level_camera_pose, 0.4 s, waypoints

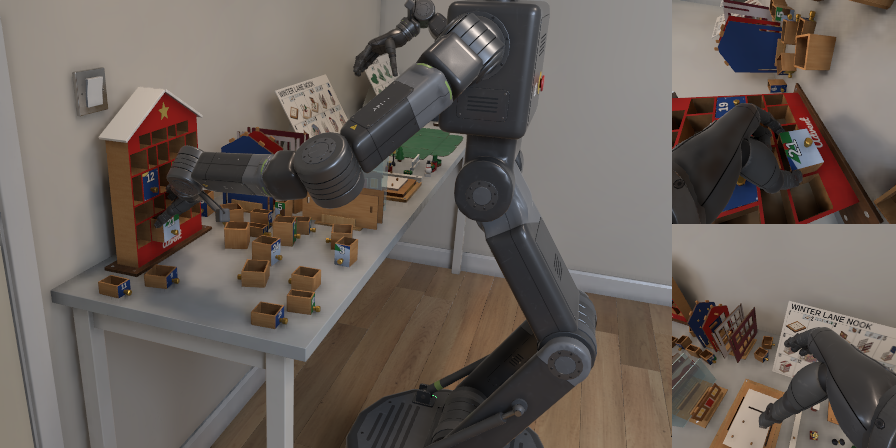R 123 250 1928, -17 86 -47, -94 0 35, 96, tips 15 -12 123, 21 106 124, 4 106 125, -13 107 122, -28 104 102. L -344 490 1308, -66 71 25, -34 2 -94, 37, tips 15 -11 124, 15 -80 125, 7 -45 63, -10 -43 56, -22 -41 51. Base. Camera 587, 1 35 94, 100 -3 0
R531562732483586453406500535096t500500500i500500500m500500500r500500500l500500500 L414622577434571525466502406037t500500500i500500500m500500500r500500500l500500500 B500500500

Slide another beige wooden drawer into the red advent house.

R531563732482586453406500535096 L411623578434571525466502406041t500503500i501497500m500501501l501500501
